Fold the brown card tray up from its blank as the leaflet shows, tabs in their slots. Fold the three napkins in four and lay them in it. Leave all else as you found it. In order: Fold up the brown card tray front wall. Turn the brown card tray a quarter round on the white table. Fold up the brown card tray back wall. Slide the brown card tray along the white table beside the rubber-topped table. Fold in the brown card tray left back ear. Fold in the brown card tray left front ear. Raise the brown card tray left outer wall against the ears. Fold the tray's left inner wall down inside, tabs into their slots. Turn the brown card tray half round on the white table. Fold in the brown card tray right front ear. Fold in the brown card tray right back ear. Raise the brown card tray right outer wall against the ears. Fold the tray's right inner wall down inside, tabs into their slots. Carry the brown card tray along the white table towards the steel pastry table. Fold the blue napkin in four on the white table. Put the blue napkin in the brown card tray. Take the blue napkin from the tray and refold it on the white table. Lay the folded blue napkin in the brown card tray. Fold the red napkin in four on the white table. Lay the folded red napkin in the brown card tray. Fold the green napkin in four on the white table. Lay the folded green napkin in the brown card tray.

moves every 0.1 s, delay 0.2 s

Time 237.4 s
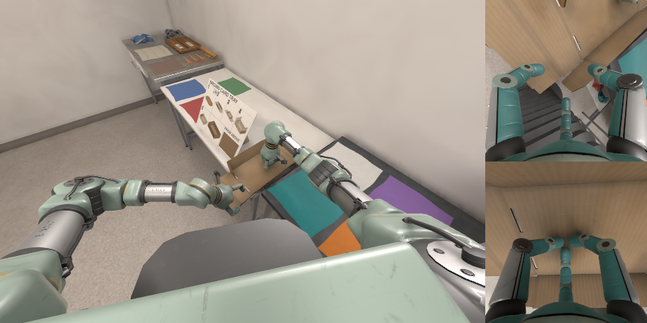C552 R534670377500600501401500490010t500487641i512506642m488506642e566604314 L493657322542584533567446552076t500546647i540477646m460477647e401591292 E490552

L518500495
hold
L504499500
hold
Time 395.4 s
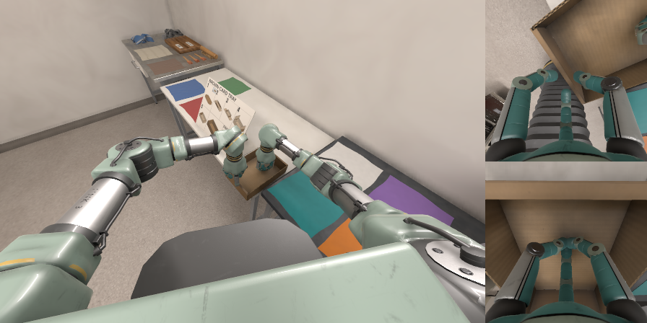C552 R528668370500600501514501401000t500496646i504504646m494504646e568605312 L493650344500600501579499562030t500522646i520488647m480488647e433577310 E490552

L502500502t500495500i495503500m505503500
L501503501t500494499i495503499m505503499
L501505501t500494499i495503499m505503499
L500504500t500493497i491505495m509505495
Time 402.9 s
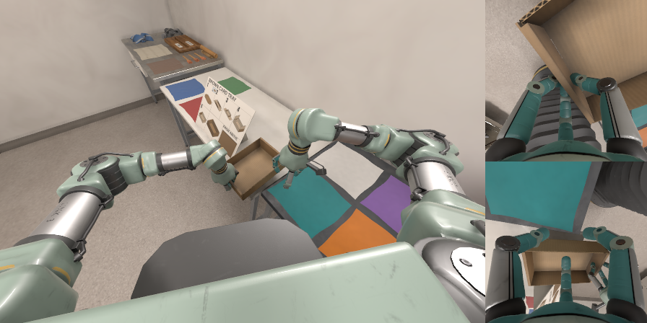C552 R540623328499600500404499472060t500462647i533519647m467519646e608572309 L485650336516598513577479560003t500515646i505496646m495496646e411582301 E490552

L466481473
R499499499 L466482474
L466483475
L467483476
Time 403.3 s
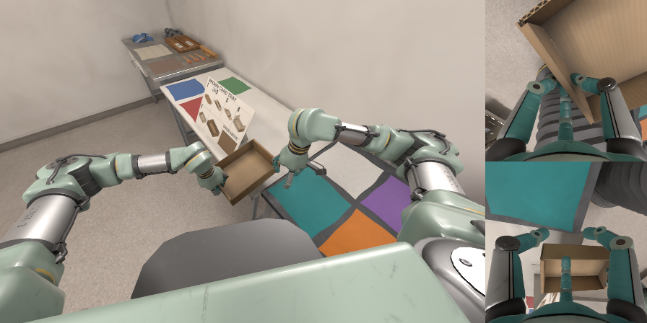C552 R541623328499600500404499472060t500462647i533519647m467519646e608572309 L475644327516598513578480559003t500515646i505496646m495496645e399578297 E490552

L468484477500499500500
L470485479500498500500
L474486483500492500500
L478487488500487499500t500474484
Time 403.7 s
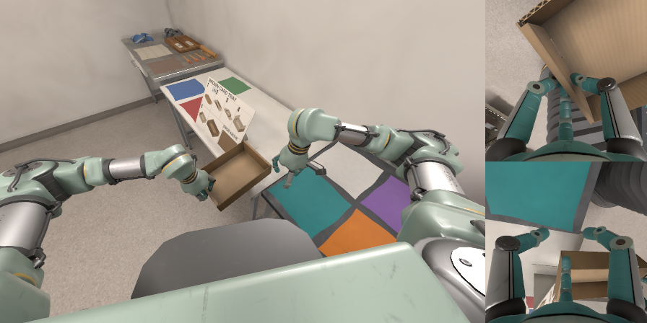C552 R541623328499600500404499472060t500462647i533519647m467519646e608572310 L464638320516598513578480559003t500515646i505496646m495496645e388574290 E490552

L482488492500482499500
L485489494500480499500
L487489495499480500500
L489490496500480500500
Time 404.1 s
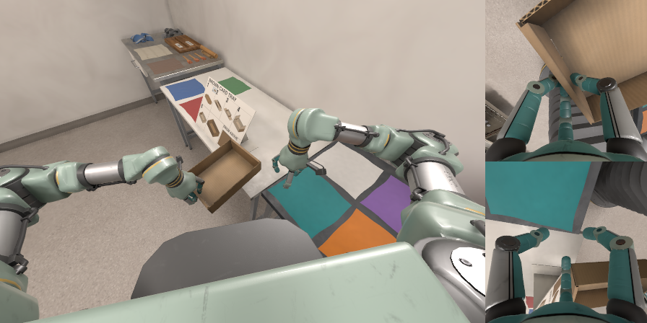C552 R541623328499600500404499472060t500462647i533519647m467519646e608572310 L456634315515598515570479568003t500515646i505496646m495496645e381572284 E490552

L492490497500480500500
L494491498500479500500
L497492499500479500500
L498494500500479500500
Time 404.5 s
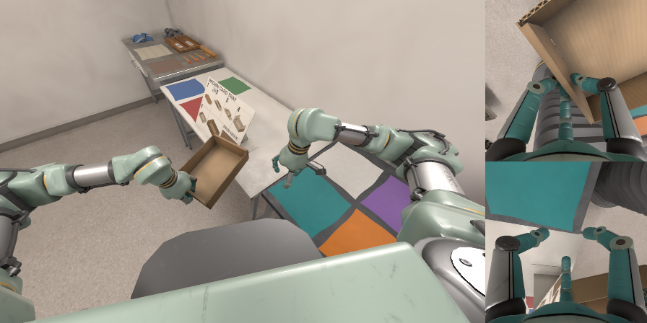C552 R541623328499600500404499472060t500462647i533519647m467519646e608572310 L452632315512598517555480581003t500515646i505496646m495496645e379571282 E490552

L499494501500479500500
L499494501500479500500
L500493501501479500500
L500494500501479500500
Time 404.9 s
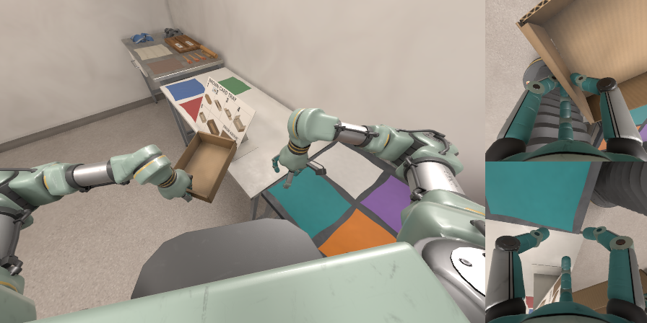C552 R541623328499600500404499472060t500462647i533519647m467519646e608572310 L450630315507598519534480592003t500515646i505496646m495496645e379572283 E490552

L500494500501479500500
L499494500500479500500
L499493501500479500500
L499493501500480500500e506494508
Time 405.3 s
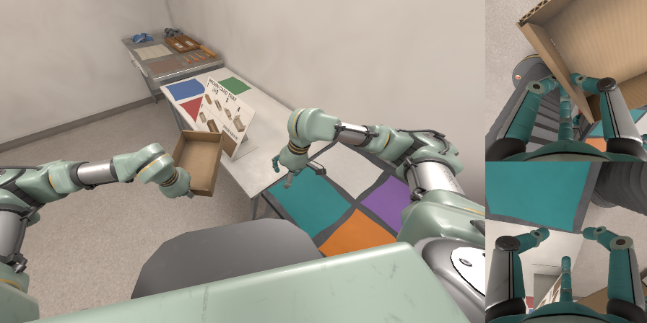C552 R541623328499600500404499472060t500462647i533519647m467519646e608572310 L450628315502598520508480598003t500515646i505496646m495496645e381572285 E490552

L499495500501486500500e504493506
hold
L500498499
hold
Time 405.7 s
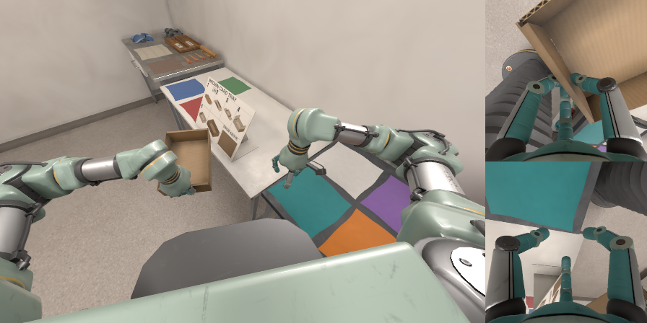C552 R541623328499600500404499472060t500462647i533519647m467519646e608572310 L450626316498598520486480597003t500515646i505496646m495496645e383571287 E490552

L500499499500500500500
hold
B501502500
B505507500
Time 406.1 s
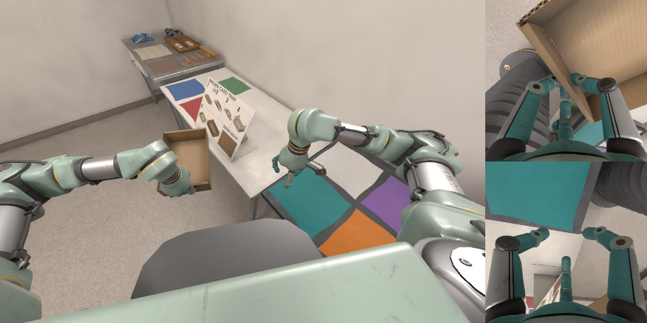C552 R541623328499600500404499472060t500462647i533519647m467519646e608572310 L450626316497598520484480597003t500515646i505496646m495496645e383571287 E490552

B510515500
B517524500
B522533500
B527540500
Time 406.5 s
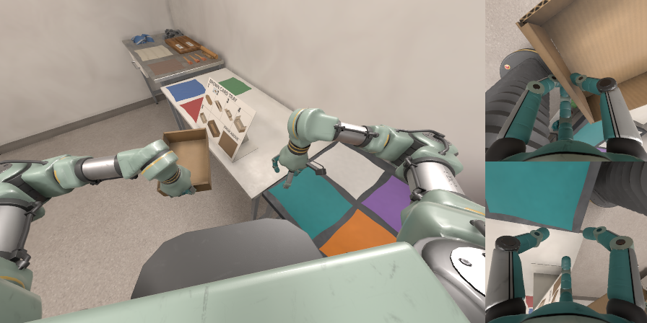C552 R540623329499600500404499472060t500462647i533519647m467519646e606572311 L449626316497598520484480597003t500515646i505496646m495496645e382571288 E490552

B531547500
B535552501
B538557501
B541559500
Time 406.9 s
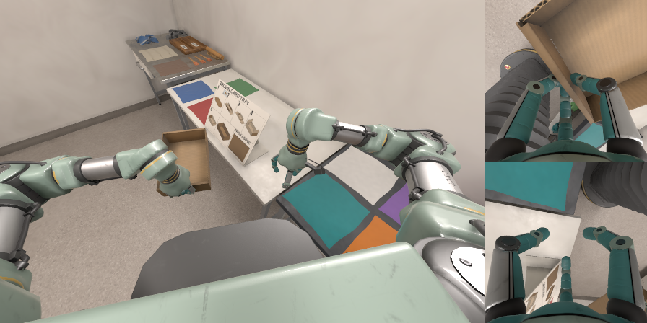C552 R540623329499600500404499472060t500462647i533519647m467519646e607572310 L449627316497598520484480597003t500515646i505496646m495496645e382571287 E490552

B542562500
B543563500
B542563501
B542561500
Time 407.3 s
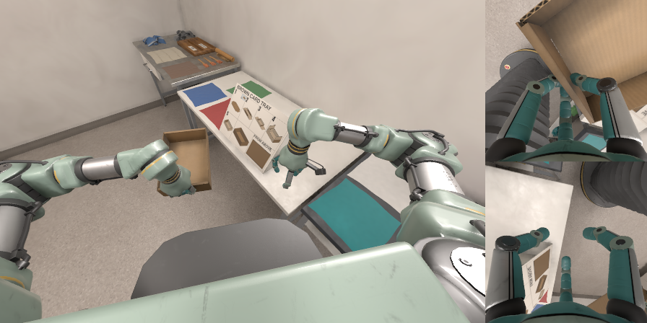C552 R540623328499600500404499472060t500462647i533519647m467519646e604572312 L449626316497598520484480597003t500515646i505496646m495496645e380571289 E490552

B539558500
B537554500
B533549500
B529543500
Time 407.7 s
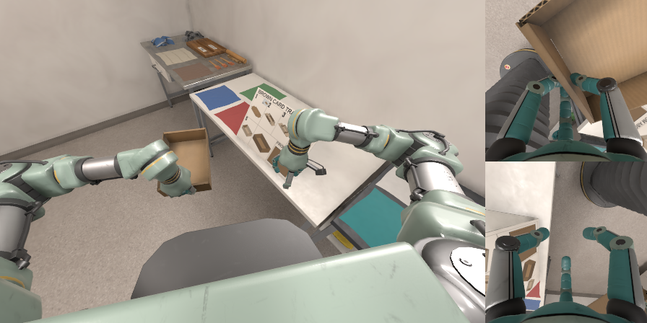C552 R541623328500600500404500472060t500462647i533519647m467519646e609572309 L450626316497598520484480597003t500515646i505496646m495496645e384571287 E490552

B524536500
B519529501
B514521500
B508512500
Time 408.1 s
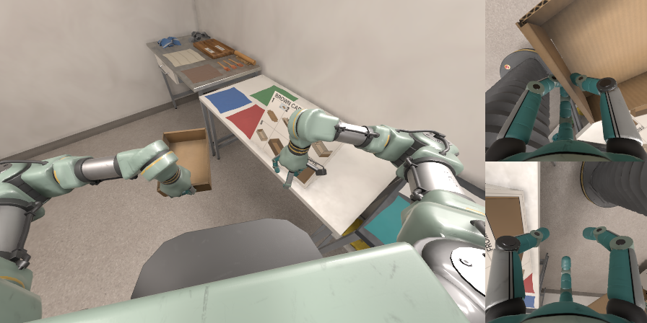C552 R541623328500600500404500472060t500462647i533519647m467519646e610572309 L450627316498598520484480597003t500515646i505496646m495496645e385571287 E490552

B504505499
B504503499
B508506497
B514510494
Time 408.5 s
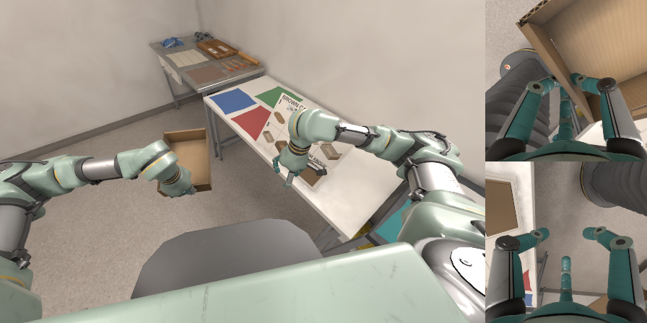C552 R541623328500600500404500472060t500462647i533519647m467519646e610572309 L451626315498598520484480597003t500515646i505496646m495496645e385571287 E490552

B520515492
B526520490
B530524489
B535527486
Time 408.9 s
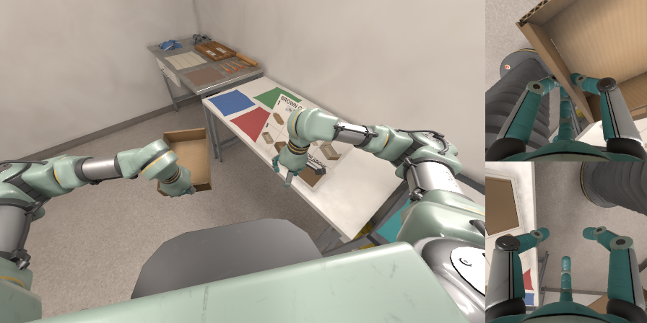C552 R540623329499600500404499472060t500462647i533519647m467519646e606572311 L449626317497598520484480597003t500515646i505496646m495496645e382571288 E490552

B539529485
B543532483
B546535482
B550538480
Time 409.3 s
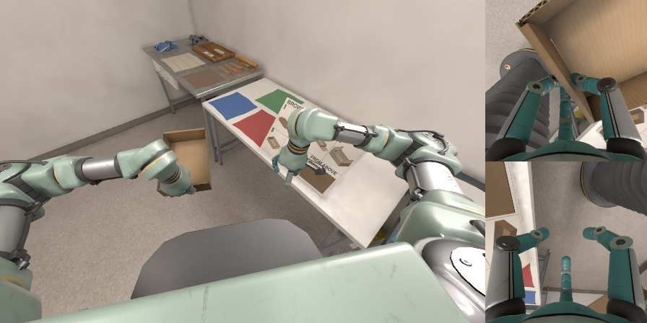C552 R541623329499600500404499472060t500462647i533519647m467519646e608572310 L450626316497598520484480597003t500515646i505496646m495496645e383571288 E490552

B553540479
B556542478
B558543477
B560545477
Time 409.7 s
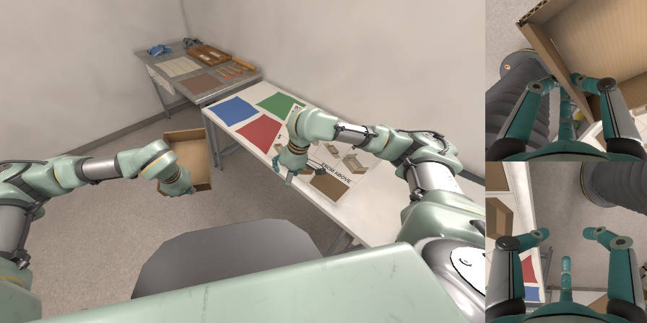C552 R540623329499600500404499472060t500462647i533519647m467519646e607572310 L449626316497598520484480597003t500515646i505496646m495496645e383571288 E490552

B561545476
B562546476
B562546476
B562546476
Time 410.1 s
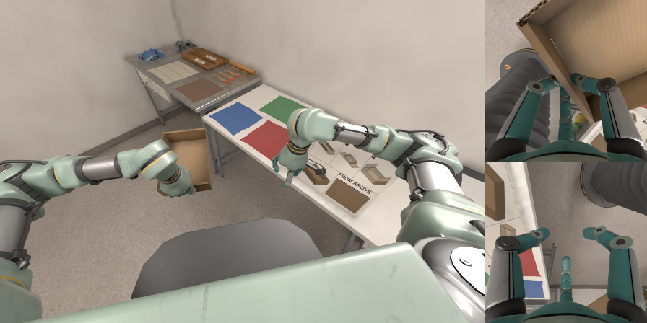C552 R540623328499600500404499472060t500462647i533519647m467519646e608572310 L450626316497598520484480597003t500515646i505496646m495496645e383571287 E490552

B561546476
B560545476
B558544477
B556541478
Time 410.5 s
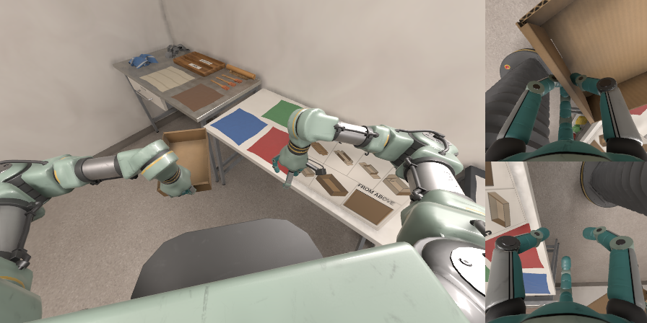C552 R541623328499600500404499472060t500462647i533519647m467519646e608572310 L450626316497598520484480597003t500515646i505496646m495496645e384571287 E490552

B553540480
B550538481
B547536482
B543532483
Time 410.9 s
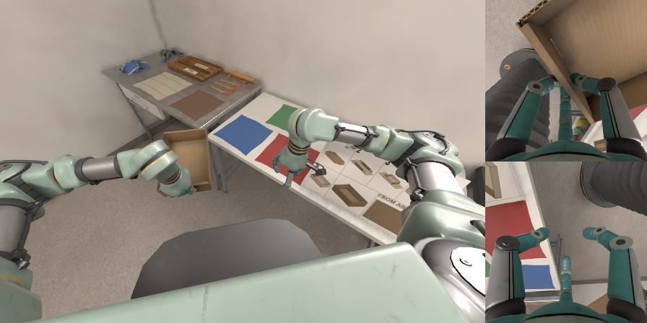C552 R541623328500600500404499472060t500462647i533519647m467519646e609572309 L450626316497598520484480597003t500515646i505496646m495496645e384571287 E490552

B539529484
B534526486
B530523488
B525519490
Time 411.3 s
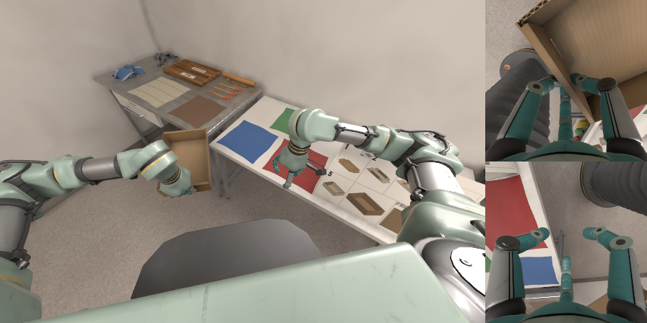C552 R541623328500600500404500472060t500462647i533519647m467519646e609572309 L450626316498598520484480597003t500515646i505496646m495496645e384571287 E490552

B520515492
B514511494
B509507497
B505504498
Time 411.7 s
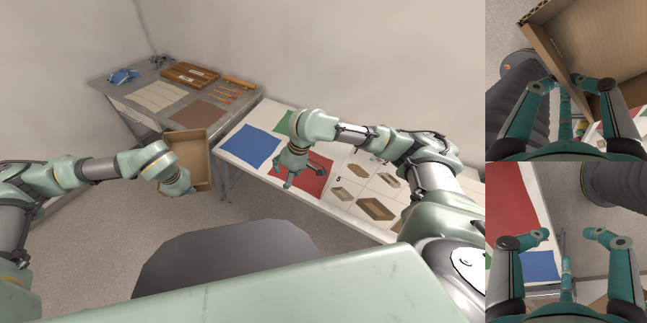C552 R541623328500600500404500472060t500462647i533519647m467519646e609572309 L450626315497598520484480597003t500515646i505496646m495496645e384571287 E490552

B505505495
B510510486
B519518475
B528526464
